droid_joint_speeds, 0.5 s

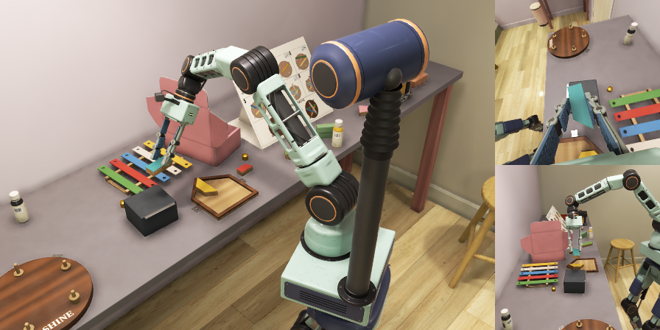R joints 11 37 -21 82 49 79 59, 588 -78 223, 17 57 -80, 96 -27 1, 35. Torso joints 403. Base. Camera -213 971 1124, 35 -73 -59, -91 -42 -2

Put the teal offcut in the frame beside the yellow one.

[0.15, 0.17, 0.08, -0.30, -0.29, 0.44, -0.50, 1.00, 0.000, 0.000, 0.000, 0.000]
